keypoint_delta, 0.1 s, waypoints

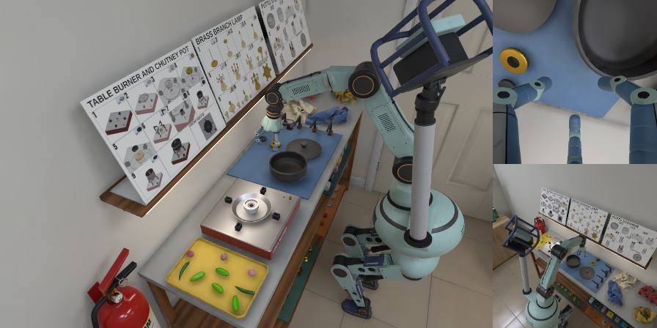R 51 847 1200, -11 99 5, -62 -3 -78, 70, tips 0 -43 147, 38 22 146, -37 21 146. Base. Camera 1791, -4 62 78, 100 7 0

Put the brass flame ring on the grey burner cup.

R508505526501499508496500501t500500500i499500500m500500500 B500500500
